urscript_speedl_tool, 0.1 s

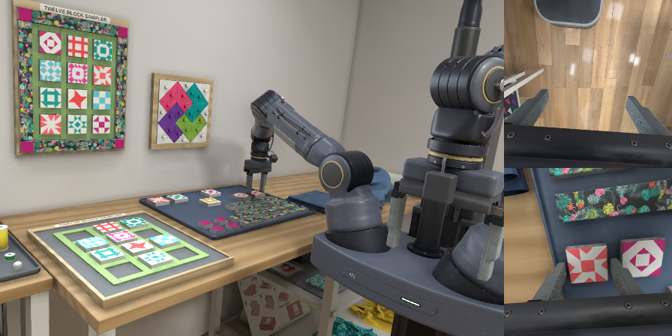R 52 390 1531, 0 100 0, -73 0 -68, 63. L 267 192 500, 0 100 0, 70 0 -71, 110. Base. Camera 421, 2 19 98, 100 -9 0

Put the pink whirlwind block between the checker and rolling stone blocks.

speedl(in_tool([-0.003, -0.001, 0.021, 0.00, 0.00, 0.00]), a=5) # right
rq_move(109) # right
speedl(in_tool([0.000, 0.000, 0.000, 0.00, 0.00, 0.00]), a=5) # left
rq_move(0) # left
set_base([0.000, 0.000, 0.00])
